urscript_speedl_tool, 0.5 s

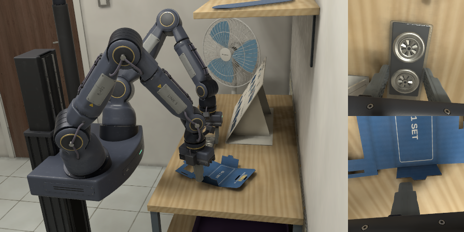R 39 693 1157, 6 99 9, 82 0 -57, 0. L 97 706 1470, 0 100 0, -97 0 23, 53. Base. Camera 730, -3 37 93, 100 7 0

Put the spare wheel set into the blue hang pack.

speedl(in_tool([0.000, -0.001, 0.000, 0.00, 0.00, 0.00]), a=5) # right
rq_move(255) # right
speedl(in_tool([0.070, -0.023, -0.099, 0.00, 0.01, 0.12]), a=5) # left
rq_move(154) # left
set_base([0.000, 0.000, 0.000])
